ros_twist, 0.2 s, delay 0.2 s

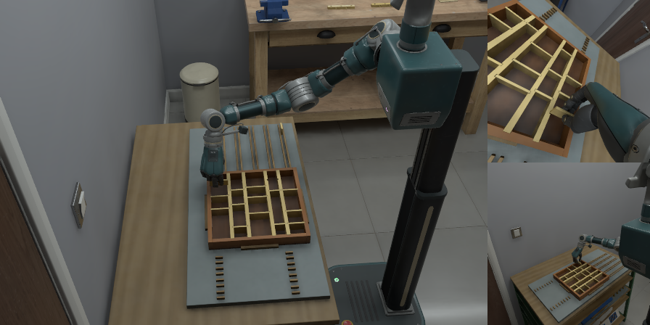R 604 -80 902, -2 -17 -98, 10 98 -18, 1, tips 14 38 124, 24 53 126, 6 55 125, -10 42 56, -22 42 51. Base. Camera 574 1251 2147, -3 -75 -66, -100 6 -2

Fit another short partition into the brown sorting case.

twist: {linear: {x: 0.002, y: -0.019, z: -0.008}, angular: {x: 0.46, y: -0.03, z: 0.00}}
gripper: {position: 0.000}
thumb: {thumb_x: 0.000, thumb_y: 0.000, thumb_z: 0.000}
index: {index_x: 0.000, index_y: 0.000, index_z: 0.000}
middle: {middle_x: 0.000, middle_y: 0.000, middle_z: 0.000}
ring: {ring_x: 0.000, ring_y: 0.000, ring_z: 0.000}
little: {little_x: 0.000, little_y: 0.000, little_z: 0.000}
cmd_vel: {linear: {x: 0.000, y: 0.000}, angular: {z: 0.00}}
